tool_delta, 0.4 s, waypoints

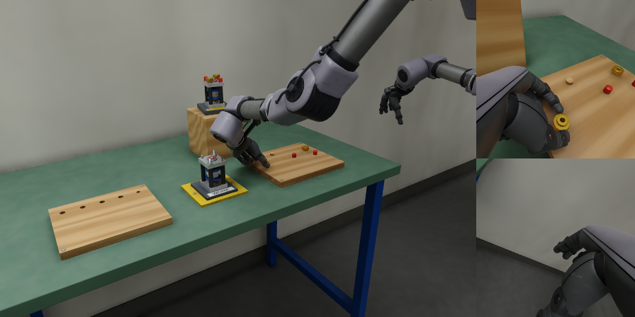R 569 420 1344, 20 97 10, -17 -7 98, 96, tips 15 -12 123, 26 105 124, 5 106 125, -16 106 122, -40 102 103. L 70 483 1082, 63 77 3, 21 -13 -97, 13, tips 15 -27 125, 22 -68 126, 5 -44 75, -11 -40 66, -27 -38 60. Base. Camera 1365, -1 40 92, 100 3 0

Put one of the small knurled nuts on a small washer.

R500499500t500500500i500500500r500500500 L499502502500500500487t501493499i500509499m500500499r500500500l500500500
